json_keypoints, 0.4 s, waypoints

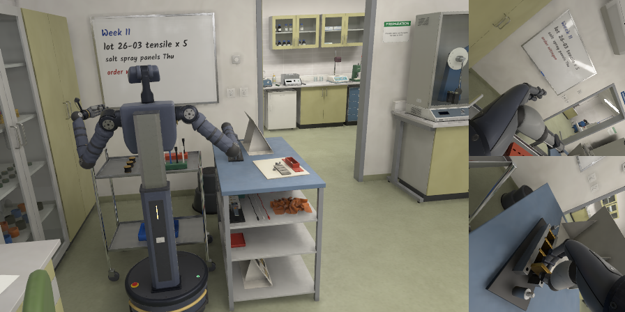R 429 -543 928, -3 -37 -93, 100 -9 0, 4, tips 15 35 124, 24 54 125, 6 54 125, -10 43 56, -22 42 51. L 508 327 1280, 36 -93 8, -93 -35 4, 96, tips 15 12 123, 21 -106 124, 4 -106 125, -13 -107 122, -28 -104 102. Base. Camera -1978 -177 1661, 94 -14 -31, -16 -99 -4
{"right": {"points": [432.8, -498.3, 1038.9, 417.0, -541.8, 927.6, 440.6, -543.9, 927.6], "thumb": [15.2, 35.4, 124.0], "index": [24.0, 54.0, 125.3], "middle": [6.5, 54.2, 125.3], "ring": [-10.5, 43.4, 55.7], "little": [-22.1, 42.1, 51.0]}, "left": {"points": [465.2, 438.5, 1269.7, 453.7, 306.3, 1282.1, 562.1, 347.2, 1277.0], "thumb": [15.0, 12.0, 123.1], "index": [21.1, -105.6, 124.2], "middle": [4.0, -106.2, 125.3], "ring": [-12.6, -106.9, 121.5], "little": [-28.1, -104.4, 102.2]}, "base": [0.0, 0.0, 0.000]}

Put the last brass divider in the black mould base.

{"right": {"points": [433.5, -498.6, 1028.8, 419.2, -541.9, 917.3, 439.1, -543.7, 917.3], "thumb": [16.2, 45.4, 121.0], "index": [22.5, 48.5, 123.2], "middle": [5.8, 49.0, 122.8], "ring": [-10.7, 43.7, 55.4], "little": [-21.7, 42.1, 51.1]}, "left": {"points": [465.3, 438.6, 1269.6, 453.7, 306.4, 1282.1, 562.1, 347.3, 1276.9]}}
